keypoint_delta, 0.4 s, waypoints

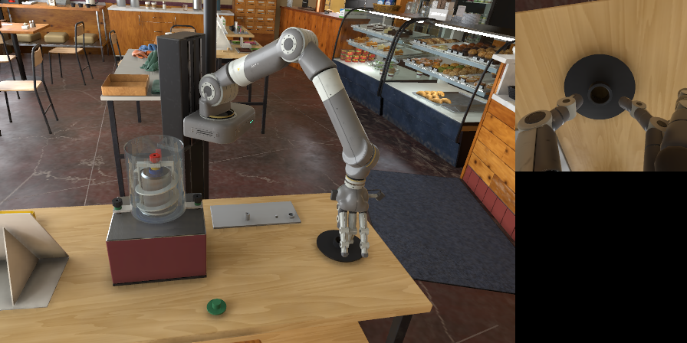R 328 719 978, -1 100 -2, 3 -2 -100, 64, tips 0 -45 176, 30 125 157, 0 42 178, -30 125 157. Base. Camera 787, 3 47 88, 100 -6 0

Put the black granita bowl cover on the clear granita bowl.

R497532502502500503502500494t500500500i500500500m500501500r500500500 B500500500
